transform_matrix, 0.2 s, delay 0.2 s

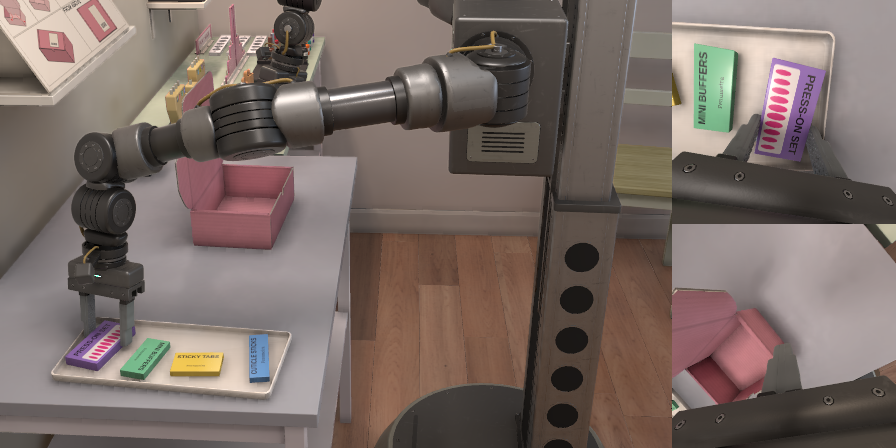R 510 -205 149, 24 17 -96, -46 -85 -26, 0. L 664 440 21, 4 17 -99, 97 -23 0, 57. Base. Camera 149 1578 798, 11 -89 -44, -99 -12 -2
right matrix: 0.856 -0.460 0.236 0.510 -0.502 -0.849 0.165 -0.205 0.124 -0.260 -0.958 0.149; gripper: 0.000
left matrix: 0.227 0.973 0.041 0.664 0.959 -0.231 0.166 0.440 0.171 0.002 -0.985 0.021; gripper: 0.057
base: 0.000 0.000 0.000

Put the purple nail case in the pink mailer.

left matrix: 0.227 0.973 0.044 0.664 0.959 -0.231 0.166 0.440 0.172 0.004 -0.985 0.040; gripper: 0.055
